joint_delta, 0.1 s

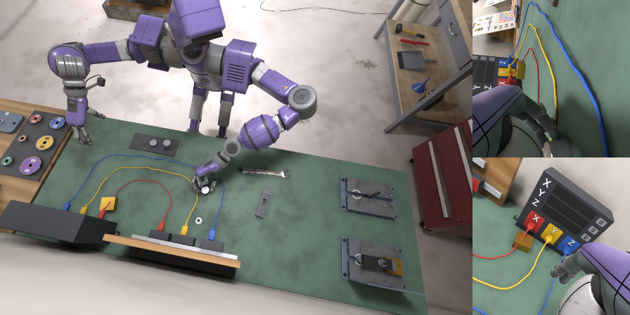R joints 111 71 -48 123 -104 93 -135, 482 -280 168, 0 0 -100, 100 1 0, 96, tips 15 -12 123, 23 106 124, 6 106 125, -10 40 66. L joints -32 121 48 121 35 -22 8, 568 164 21, 69 14 -71, -20 98 0, 29, tips 15 -25 124, 24 -69 125, 6 -70 125, -10 -43 56. Torso joints 324. Base. Camera 775 308 878, -40 -6 -91, -23 97 4

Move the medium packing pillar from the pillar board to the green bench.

R486421468426429480484500t500500500i499500500m499500500r500500501 L502500499500502501499507t500505500i500494500m500495500r500501502 B500500500
